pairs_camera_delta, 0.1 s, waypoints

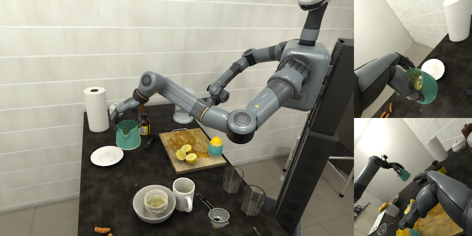R 136 -38 1154, -12 59 -80, -99 -9 8, 96, tips 17 -19 119, 30 112 120, 6 113 121, -19 113 117. L -205 25 930, -5 87 49, 100 2 6, 76, tips 16 2 124, 27 -88 125, 6 -93 124, -16 -86 121. Camera 702, 5 -88 -48

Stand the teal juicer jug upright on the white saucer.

R: position x=+0 y=+0 z=+0 thumb thumb_x=+0 thumb_y=+0 thumb_z=+0 index index_x=+0 index_y=+1 index_z=+0 middle middle_x=+0 middle_y=+0 middle_z=+0 ring ring_x=+0 ring_y=+0 ring_z=+0 | L: position x=-42 y=-3 z=+24 rotation rx=-0.7 ry=+2.8 rz=+2.1 grip=-14 thumb thumb_x=+2 thumb_y=-34 thumb_z=-1 index index_x=-1 index_y=+19 index_z=-1 middle middle_x=+0 middle_y=+11 middle_z=+0 ring ring_x=+0 ring_y=+5 ring_z=+0
